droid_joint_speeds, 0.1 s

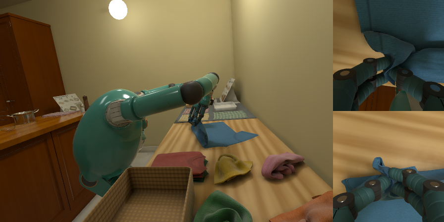R joints 125 51 -74 87 122 -104 -21, 462 -72 901, -40 2 -92, 2 100 1, 0, tips 0 -7 145, 12 8 146, -12 10 146. L joints 114 67 -75 94 -63 105 -36, 461 202 841, -44 1 -90, -3 -100 0, 0, tips 0 7 145, 12 -5 146, -12 -5 146. Torso joints 324. Base. Camera 301 -1035 1156, 0 98 -18, 99 -2 -12

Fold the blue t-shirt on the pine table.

[-0.13, 0.13, 0.06, 0.38, 0.15, 0.09, 0.22, 1.00, 0.000, 0.000, 0.000, 0.000, 0.000, 0.000, 0.000, 0.000, 0.000, -0.04, 0.02, -0.02, 0.07, 0.06, 0.03, 0.05, 1.00, 0.000, 0.000, 0.000, 0.000, 0.000, 0.000, 0.000, 0.000, 0.000, 0.000, 0.000, 0.000, 0.00]
